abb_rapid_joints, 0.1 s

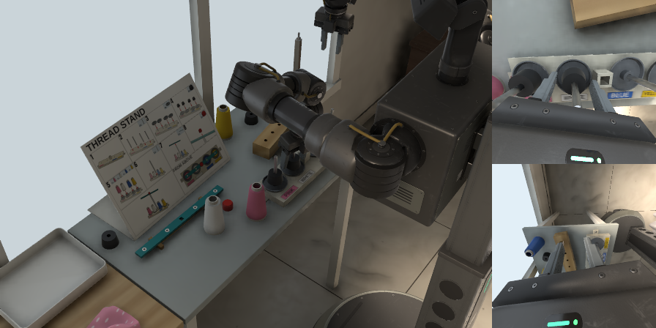R joints 120 37 -127 96 -70 21 -135, 550 -340 253, 0 0 -100, -99 -17 0, 38. L joints 91 -5 -117 100 -63 -13 -2, 452 -17 62, 17 -5 -98, -27 -96 0, 62. Torso joints 731. Camera -303 1138 1309, 46 -57 -68, -78 -63 0
T_ROB_R: MoveAbsJ [119.7,37.3,-126.5,96.2,-70.0,21.1,-134.8], vmax, fine, tool0;
T_ROB_R: g_MoveTo 38.2;
T_ROB_L: MoveAbsJ [91.2,-5.0,-116.6,99.7,-63.2,-13.4,-1.9], vmax, fine, tool0;
T_ROB_L: g_MoveTo 61.7;
Set_torso [731.0];

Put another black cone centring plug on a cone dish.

T_ROB_L: MoveAbsJ [91.4,-5.0,-116.5,99.7,-63.2,-13.2,-1.9], vmax, fine, tool0;
